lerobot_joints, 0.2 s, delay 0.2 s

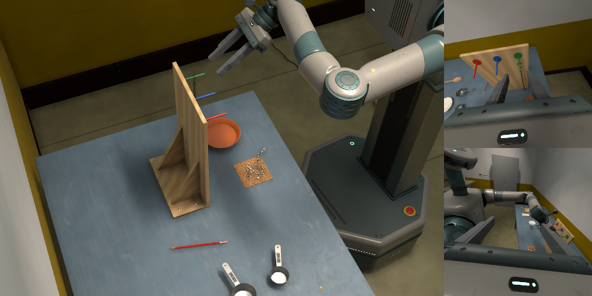R joints 40 60 35 132 -38 86 5, 295 -286 1458, 21 94 -29, 97 -22 -3, 128. L joints 91 7 -86 110 -137 98 91, 654 -100 1212, 76 -9 -64, -11 -99 0, 51. Torso joints 829. Camera 1243 996 2472, -29 -53 -80, -88 48 0
{"right_j1.pos": 40.1, "right_j2.pos": 60.3, "right_j3.pos": 34.8, "right_j4.pos": 131.7, "right_j5.pos": -38.2, "right_j6.pos": 85.5, "right_j7.pos": 5.1, "right_grip.pos": 100, "left_j1.pos": 91.4, "left_j2.pos": 7.0, "left_j3.pos": -85.7, "left_j4.pos": 110.2, "left_j5.pos": -137.4, "left_j6.pos": 97.6, "left_j7.pos": 91.4, "left_grip.pos": 40, "t1.pos": 829.1}

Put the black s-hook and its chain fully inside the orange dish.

{"right_j1.pos": 40.1, "right_j2.pos": 60.3, "right_j3.pos": 34.8, "right_j4.pos": 131.7, "right_j5.pos": -38.2, "right_j6.pos": 85.5, "right_j7.pos": 5.1, "right_grip.pos": 100, "left_j1.pos": 88.6, "left_j2.pos": 5.9, "left_j3.pos": -88.0, "left_j4.pos": 102.7, "left_j5.pos": -141.0, "left_j6.pos": 91.6, "left_j7.pos": 88.5, "left_grip.pos": 35, "t1.pos": 829.1}
